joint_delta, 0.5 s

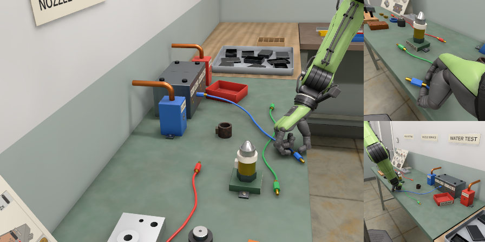R joints -54 38 100 -3 69, 178 -320 863, 13 37 -92, 93 -36 -2, 11, tips 17 28 107, 17 66 108, 6 44 74, -10 40 66. Torso joints 896. Base. Camera 896 228 1417, -48 -75 -45, -83 56 -5

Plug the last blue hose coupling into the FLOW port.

R513481487496487495t500504500i500496500m500500500r500500500 B500500500
